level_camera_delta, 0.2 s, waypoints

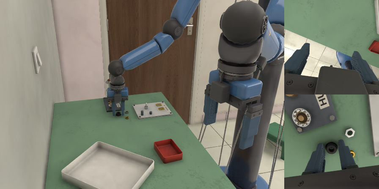R -115 611 1130, 0 100 0, 100 0 9, 32. L 180 304 484, 0 100 0, -48 0 88, 94. Base. Camera 631, 0 42 91, 100 0 0

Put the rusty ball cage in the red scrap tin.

R500482501500493500500 L500500500 B500500500
